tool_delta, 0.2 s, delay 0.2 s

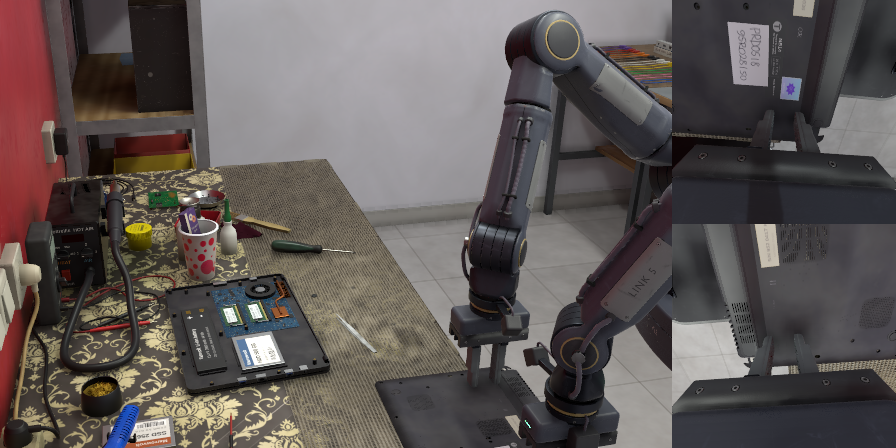R 238 729 1051, 0 100 0, -97 -1 -23, 26. L 295 729 809, 0 100 0, 97 0 24, 26. Base. Camera 747, 0 41 91, 100 -1 0

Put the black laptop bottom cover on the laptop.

R484501497500500500500 L485499497500500500501 B500500500
